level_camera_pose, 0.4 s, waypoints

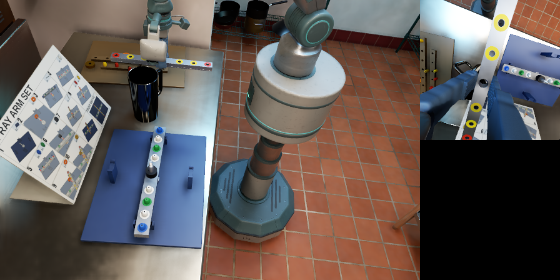R -95 605 814, 1 100 0, -4 0 -100, 26. Base. Camera 1777, 7 76 64, 100 -10 0
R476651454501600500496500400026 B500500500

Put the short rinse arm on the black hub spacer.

R476649427501600500496500400011
